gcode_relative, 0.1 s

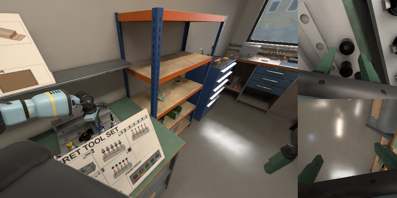R 319 -280 303, 0 1 -100, 17 99 1, 110. L 433 490 72, 4 -6 -100, -88 -47 -1, 49. Base. Camera 116 30 604, 76 28 -58, 34 -94 0

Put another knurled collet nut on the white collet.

T2 G91 G1 X1.3 Y-1.5 Z1.6 A0.5 B0.2 C-7.7 S48.9
